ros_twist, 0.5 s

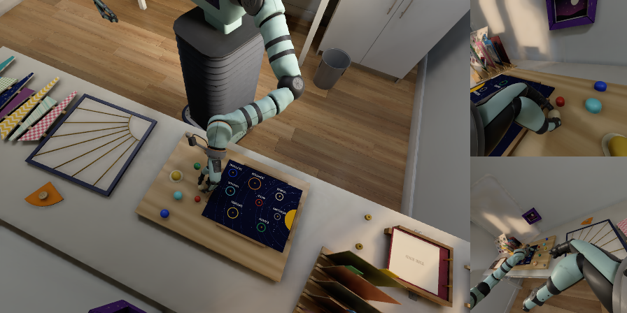R 394 -41 329, -45 86 -24, 88 38 -28, 81, tips 13 -10 103, 18 89 104, 3 90 105. L 568 490 47, 55 -18 -81, -31 -95 0, 8, tips 13 -25 104, 13 -54 105, 5 -36 60. Base. Camera 708 705 807, -35 -25 -90, -69 72 7

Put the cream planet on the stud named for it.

right_twist: {linear: {x: 0.000, y: 0.000, z: 0.000}, angular: {x: 0.00, y: 0.00, z: 0.00}}
right_gripper: {position: 0.081}
right_thumb: {thumb_x: 0.000, thumb_y: 0.000, thumb_z: 0.000}
right_index: {index_x: 0.000, index_y: 0.000, index_z: 0.000}
right_middle: {middle_x: 0.000, middle_y: 0.000, middle_z: 0.000}
left_twist: {linear: {x: -0.091, y: 0.117, z: 0.063}, angular: {x: 0.00, y: 0.00, z: 0.44}}
left_gripper: {position: 0.000}
left_thumb: {thumb_x: 0.000, thumb_y: -0.009, thumb_z: -0.003}
left_index: {index_x: 0.001, index_y: 0.013, index_z: -0.004}
left_middle: {middle_x: 0.000, middle_y: 0.000, middle_z: -0.006}
cmd_vel: {linear: {x: 0.000, y: 0.000}, angular: {z: 0.000}}
